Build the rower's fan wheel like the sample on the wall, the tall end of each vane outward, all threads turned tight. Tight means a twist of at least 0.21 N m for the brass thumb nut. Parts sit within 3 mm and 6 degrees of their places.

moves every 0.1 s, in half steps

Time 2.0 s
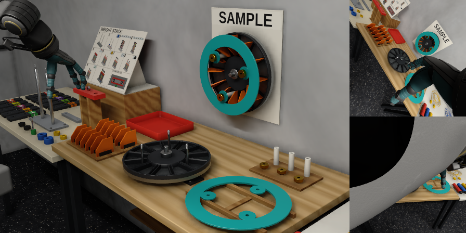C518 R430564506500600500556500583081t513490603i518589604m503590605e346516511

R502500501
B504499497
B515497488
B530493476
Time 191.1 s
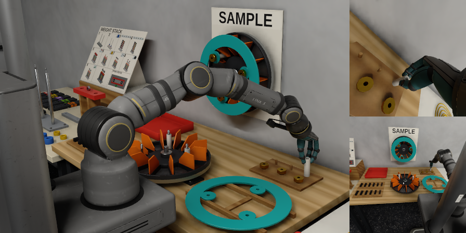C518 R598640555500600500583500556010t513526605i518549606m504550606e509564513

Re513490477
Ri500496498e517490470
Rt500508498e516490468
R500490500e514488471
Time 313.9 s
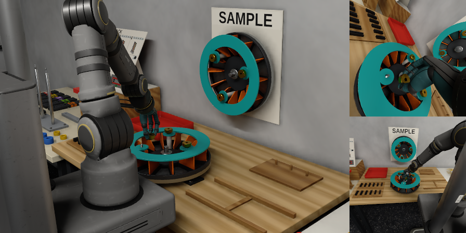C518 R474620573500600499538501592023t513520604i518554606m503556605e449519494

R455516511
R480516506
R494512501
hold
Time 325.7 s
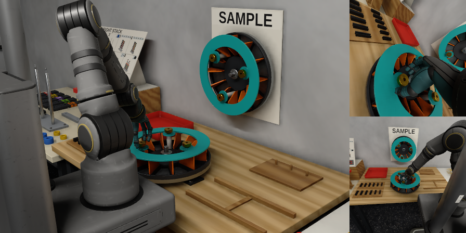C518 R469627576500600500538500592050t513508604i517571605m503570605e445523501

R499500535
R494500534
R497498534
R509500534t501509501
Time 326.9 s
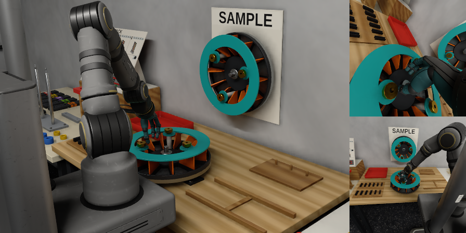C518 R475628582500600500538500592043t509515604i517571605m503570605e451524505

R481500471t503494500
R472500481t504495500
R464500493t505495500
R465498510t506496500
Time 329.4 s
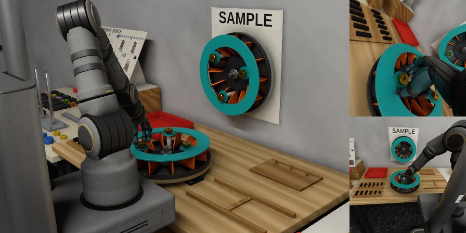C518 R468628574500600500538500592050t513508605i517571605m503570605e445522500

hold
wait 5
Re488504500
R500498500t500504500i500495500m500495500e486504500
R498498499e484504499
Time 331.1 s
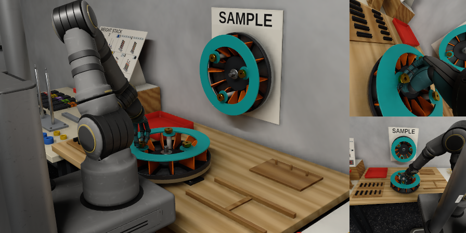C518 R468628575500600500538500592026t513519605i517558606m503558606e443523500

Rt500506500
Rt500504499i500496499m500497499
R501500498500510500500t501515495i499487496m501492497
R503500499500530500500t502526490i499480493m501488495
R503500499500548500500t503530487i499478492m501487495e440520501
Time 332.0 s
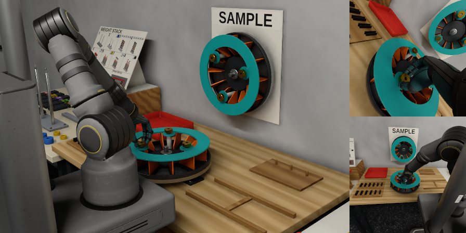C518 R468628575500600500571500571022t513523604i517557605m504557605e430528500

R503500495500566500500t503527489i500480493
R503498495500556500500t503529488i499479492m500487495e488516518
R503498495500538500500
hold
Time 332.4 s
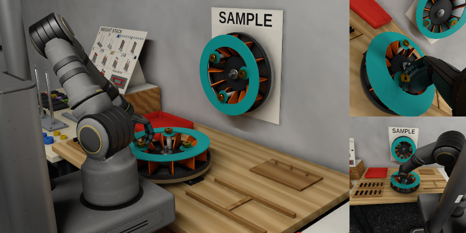C518 R468628575500600500589500545021t512523604i519556605m503557605e428530503

hold
hold
R503498495498520499500
R503498495498540499500
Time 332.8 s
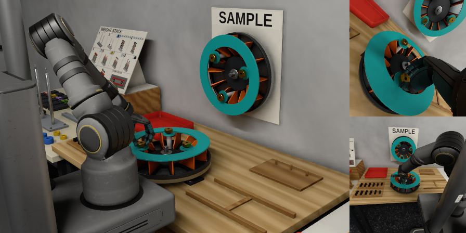C518 R468628575500600501591500541021t512523604i519556605m503557605e428531503

R503500495498556499500
R503500495500558500500
R504500493500542500500
Rt506528488i498479492m501487495
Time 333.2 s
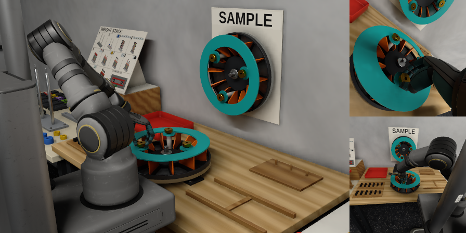C518 R468628575500600500599500513021t511523604i519556605m503557605e425535507

R503498492
hold
hold
R503498492500522500500
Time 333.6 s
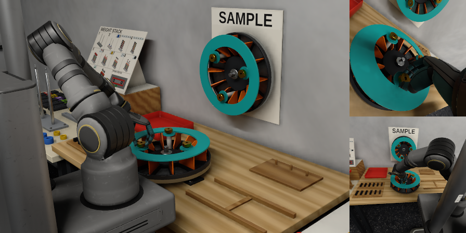C518 R468628575500600501600500510021t512523604i519556605m503557605e425535507

R503498492500542500500
R503498492500558500500
R503498492497558501500t507529488
R503498492497544501500
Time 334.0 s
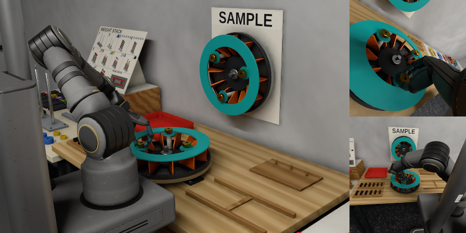C518 R468628575500600501599500485021t512523604i519556605m503556605e424539511

hold
hold
hold
hold
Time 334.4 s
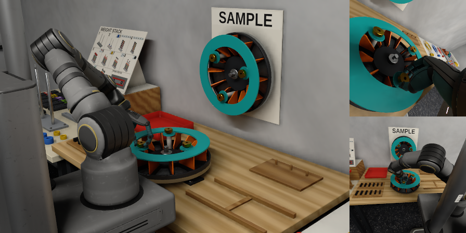C518 R468628575500600500597500475021t512523604i519556605m503556605e424540513

R500498493500522500500
R500498493500540500500
R501500491500558500500t509530487i498478491
R501500491500560500500
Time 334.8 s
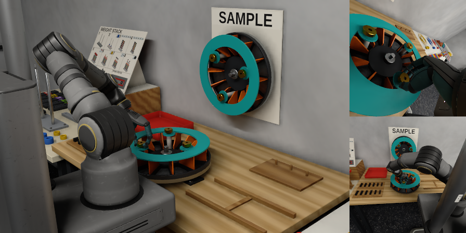C518 R468628575500600500590500456021t511523604i521556605m503556605e424543516

R501498491500546500500
hold
Ri496477491m501493497
hold
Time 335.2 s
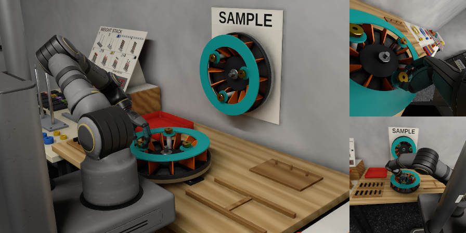C518 R468628574500600500582500443019t512522604i523556605m504552604e425545519

hold
R504498501500514500500t509530486i493476489m500495498
R506498502500528500500
R506498502500538500500
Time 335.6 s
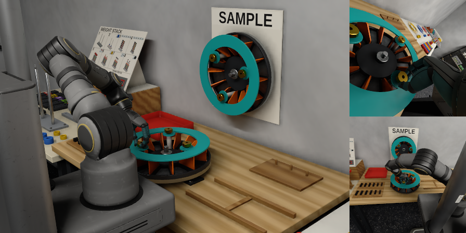C518 R467628573500600500577500436018t513523604i514556605m504551604e426546520

R508498503500540500500t510530487i501478492
R508498503500530500500
Ri503479492m500499500
hold
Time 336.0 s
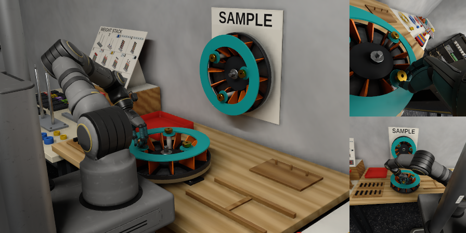C518 R467628573500600499566500425016t513524604i517556605m504548603e427549523

Ri500477491m500501501
Rt509528488m500497499
hold
Rt505515495i500488496m500499499
Rt501500500i501500500m500501500
Rt500499500i500501500m500503501
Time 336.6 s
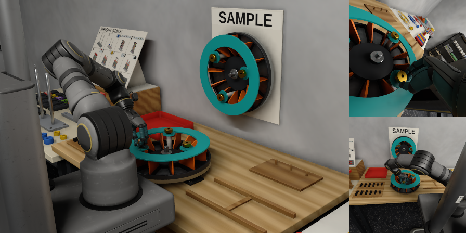C518 R467628573500600499566500425017t512523604i516557605m504548602e428549523

Rt501499500i500501500m500503501
Rt502500500i500502500m500503501
Rt503499500i500503500m500503500
Rt503493500i500508500m500512501
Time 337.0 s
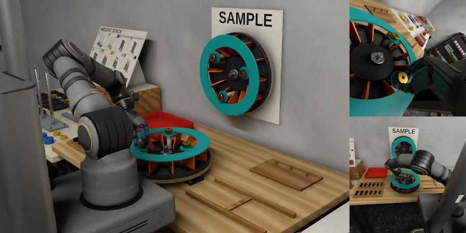C518 R468628573500600500566500425024t511519604i517560605m503552604e428549523

R506498502t503490500i501509500m500516501
Rt502491500i501505500m500515501
Rt500497500m500506501
hold
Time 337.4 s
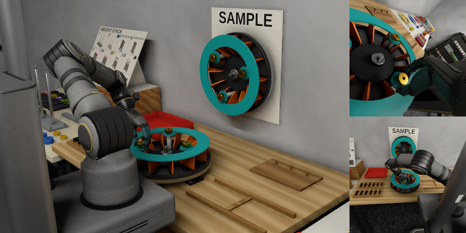C518 R468628574500600500566500425043t513511604i518567605m503567605e428549523

hold
R503490499
R503472499
R500442493500492500500
R497408483500478500500
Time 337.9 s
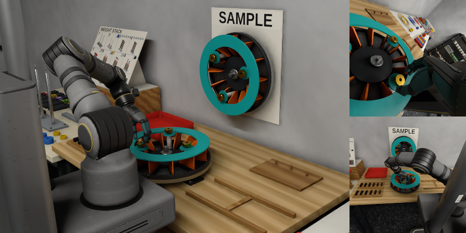C518 R468622574500600500567500426043t513511604i518567605m503567605e428547522

R485392461500464500500
R473398432500456500500
R463420404500452500500e522394364
R457440388500452500500e557394355
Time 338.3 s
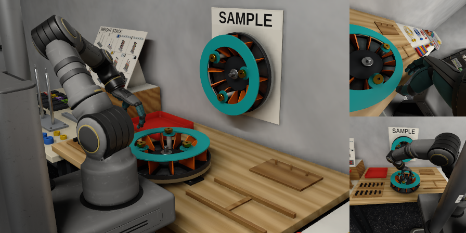C518 R463606563500600501583500444043t513511604i518567605m503567605e428532506

R457456388497454501500e590408367
R462466398497460501500e610428395
R471476421497470501500e608454427
R481484445498478499500
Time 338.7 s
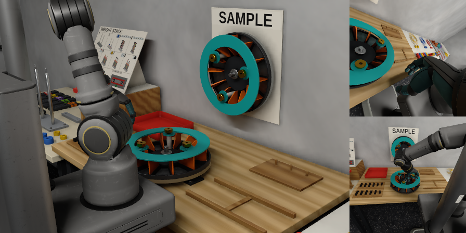C518 R457601547500600500593501464043t513511604i518567605m503567605e444518486

R490490467
hold
R499498494
hold
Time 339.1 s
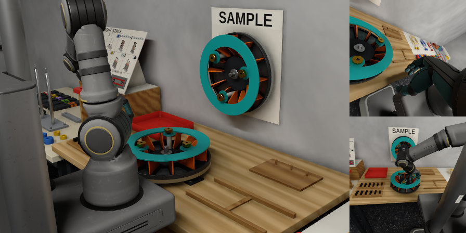C518 R456600544500600500594500467043t513511604i518567605m503567605e452517484

R501500498
hold
R503498502500498500500
R510498514500494500500
R521498530500486500500
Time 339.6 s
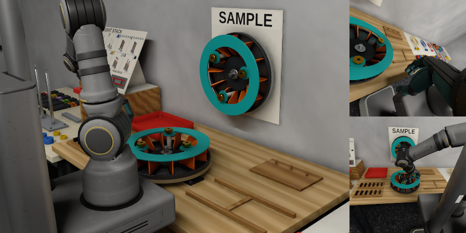C518 R456600545500600500595500469043t513511604i518567605m503567605e451517484

R537500560500476500500
R552500585500466500500
R562500603500458500500
R566500610502454501500
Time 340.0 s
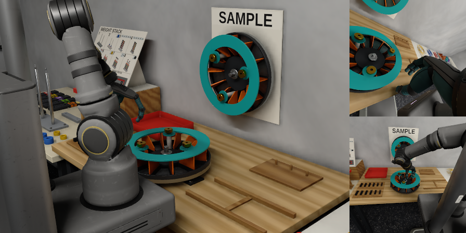C518 R464600558500600499599500487043t513511604i518567605m503567605e444519488

R567498613502452501500
R568498614502452501500
R568498614500452500500
R568500614501452498500
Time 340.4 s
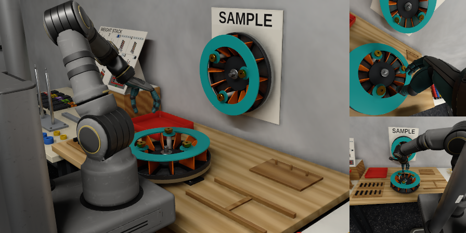C518 R474600577500600499599500513043t513511604i518567605m503567605e439523497

R567500613503454499500
R567500613503454499500
R567498613502454501500
R565504609502452501500
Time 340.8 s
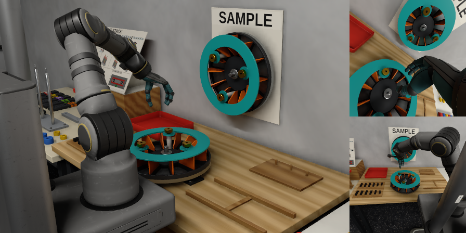C518 R485600595500600499592500538043t513511604i518567605m503567605e441528509

R552532585502452501500
R536568555502452501500
R517598525502454501500
R506612509502456501500
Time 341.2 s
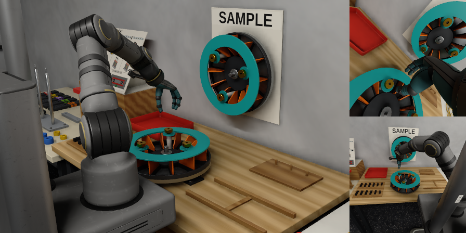C518 R490611605500600499579501561043t513511604i518567605m503567605e447533518

R502606501503464499500
R501592498502474501500
R501568498502484501500
R501546498
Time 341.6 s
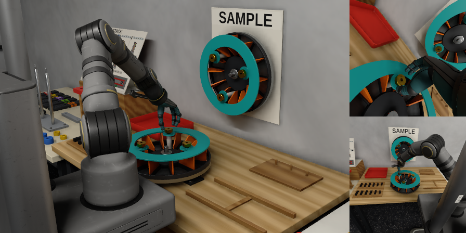C518 R490626605500600499569500572043t513511604i518567605m503567605e449536522

R501524498
hold
hold
hold
R498498499t500504500i500497500m500497500
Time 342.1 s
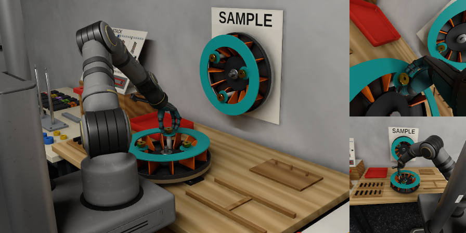C518 R490628605500600500569500572043t513512604i518567605m503567605e450538523

R496498499t500506500i500495500m500495500
Ri500495500m500495500
Rt499504500i500495500m500495500
Rt499504500i500495500m500495500
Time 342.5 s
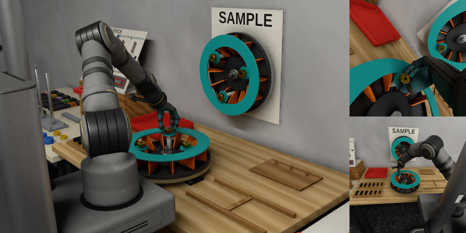C518 R490628605500600500569500572031t513517604i518561605m503561605e449538523

Ri500495500m500495500
Rt500504500i500495500m500494500
R501500498500504500500t500504500i500500499m500500499
R501500498500518500500t500504500
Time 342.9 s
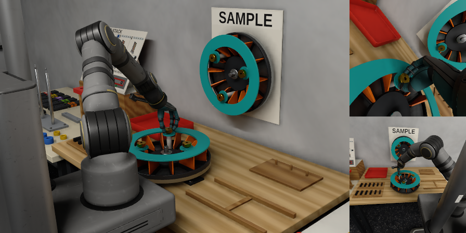C518 R490628605500600500570500572026t513520605i518559605m503559606e449538523

R499500497500534500500t501510498i500491498m500495498
R501498498500548500500t502521493i499482495m500489497
R501498498500554500500t503522492i499482495
R502498497500556500500t504523492i499482495m501489497
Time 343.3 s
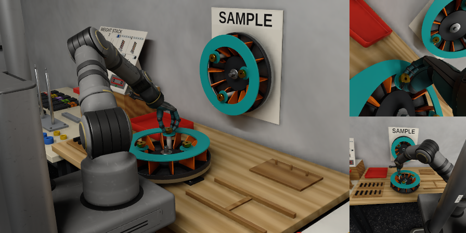C518 R489628605500600500585500552022t509523604i518557605m503558605e444542525

R503498495500556500500t506525490i499481493m501488496
R503498495500558500500t508528488i498479492m501487495
R502500494500554500500t510528488
R503500492498540499500
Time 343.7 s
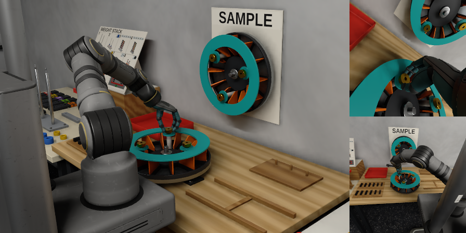C518 R490628605500600500597500524021t506523603i518556605m504557605e440548528

Rt513529488
R499498497500510500500
R499498497500504500500
hold
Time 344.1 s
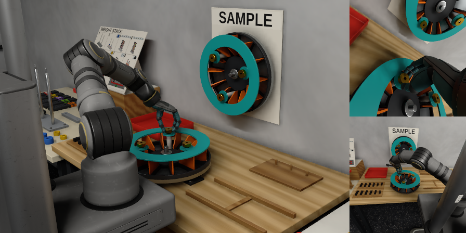C518 R490628605500600500598500518021t506523604i518556605m504556605e439550529

Rt515529488m500489496
R499498497500508500500
R499498497500522500500
R498498499499534502500
R498498499499542502500t515529487m500490496
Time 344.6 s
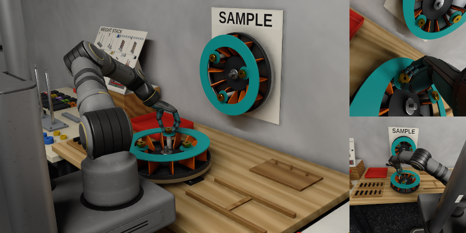C518 R490628605501600500599499510021t507523604i518557605m503555605e439552530

R498498499499538502500
Rt516530487
Rt510529487
R500500493t504526488i499478491
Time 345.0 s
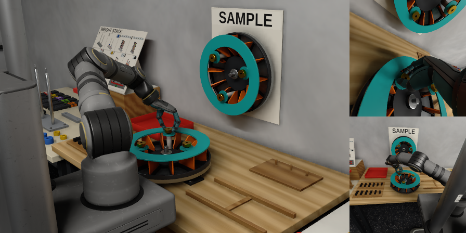C518 R490628606500600500600500495013t524530602i518555605m502557605e440556533

Rt495518492m502487495
Rt490508497i499483493m502491496
Rt493505499i497485494
R494498491t492498502i497492497m501496498
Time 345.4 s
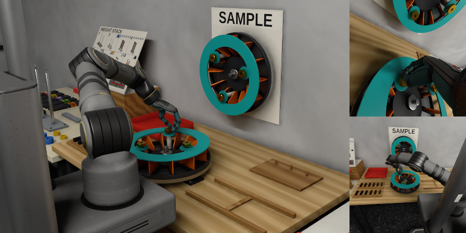C518 R491628606500600500600500494000t527542597i519551604m503554605e441556533

Rt490483506i499504500m500505500
Rt489472507i500513501m500511500
Rt488469508i500515501m500512501
R496502492500500500500t486467506i499512501
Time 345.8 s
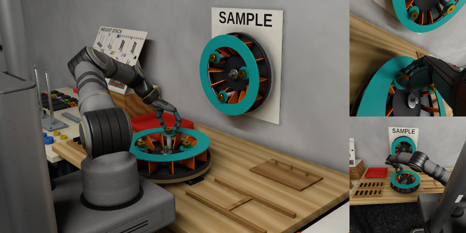C518 R490627605500600500600500494032t520520604i518565605m503565605e441555533

Rt486473501i499505500m500503500
Rt493493500i499500500
Rt498503500i500499500
Rt501507500
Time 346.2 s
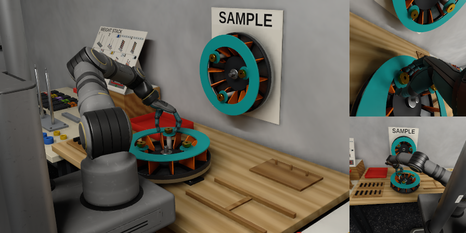C518 R490628605500600500600500494046t511508605i517567606m503566605e440556533

Rt502505500
Rt501503500
R501496498
R501480498
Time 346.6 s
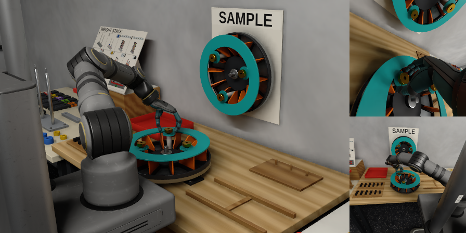C518 R490627605500600500600500494042t512512604i518567606m503566605e440556533

R499458497
R494424491
R483400479
R460398455e467432445
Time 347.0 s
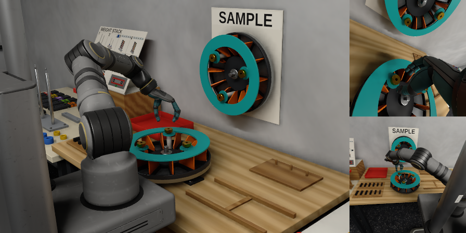C518 R488616603500600500600500494042t512512604i518567606m503566605e440550530

R438414431
R417440412
R409456402
R407466398
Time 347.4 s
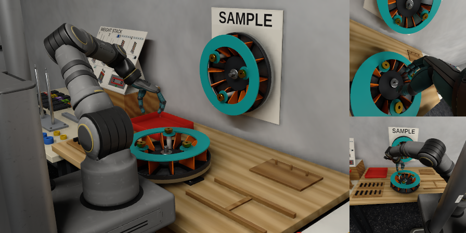C518 R475605590500600501600500494042t512512604i518567606m503566605e432538517

R410470400
R420474411
R433478427e507458431
R451484447e515468452
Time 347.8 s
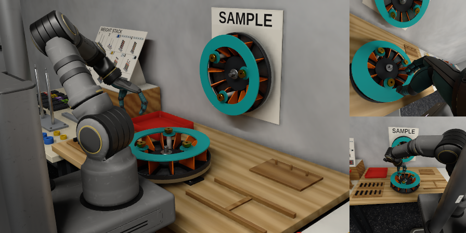C518 R463601577500600501600500494042t512512604i518567606m503566605e429529501

R468490465
R484494480
hold
hold
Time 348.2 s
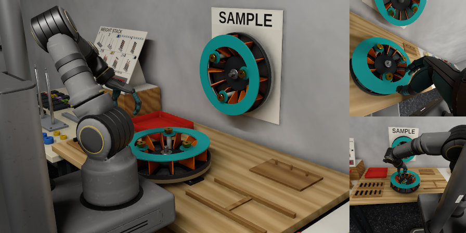C518 R459600572500600500600500494042t512512604i518567606m503566605e431526497

hold
hold
hold
hold
